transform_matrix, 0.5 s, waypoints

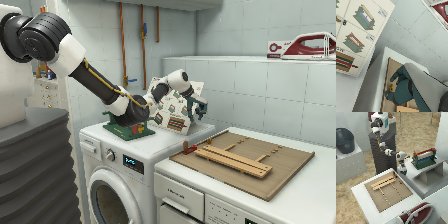R 555 -510 975, 1 1 -100, 66 -75 0, 15, tips 15 25 125, 15 68 125, 7 43 74, -10 40 66, -21 39 60. Base. Camera -559 -630 1306, 94 22 -26, 22 -98 -2
matrix: 0.747 0.664 0.006 0.555 0.664 -0.747 0.005 -0.510 0.008 0.000 -1.000 0.975; gripper: 0.015; thumb: 0.015 0.025 0.125; index: 0.015 0.068 0.125; middle: 0.007 0.043 0.074; ring: -0.010 0.040 0.066; little: -0.021 0.039 0.060
base: 0.000 0.000 0.000

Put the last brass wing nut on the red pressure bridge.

matrix: 0.937 0.349 0.001 0.533 0.349 -0.937 -0.005 -0.578 -0.001 0.005 -1.000 0.936; index: 0.015 0.069 0.125
